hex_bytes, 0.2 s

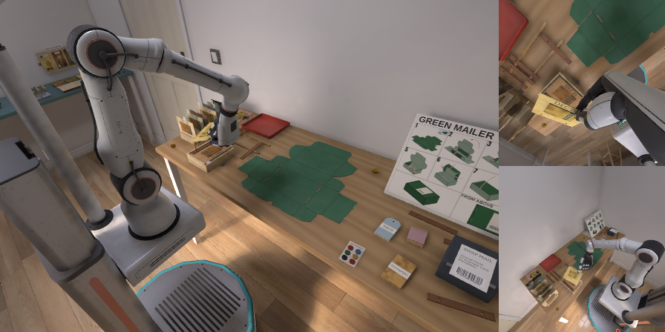R -214 569 989, -74 42 52, 35 91 -24, 0, tips 22 59 175, 25 75 178, 9 64 89, -15 61 79, -31 60 72. Base. Camera 749, -6 60 80, 99 10 0

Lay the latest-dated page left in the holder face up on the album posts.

7B993E8118F68C5944FFF800800800800800800800800800800800800800800800800800800
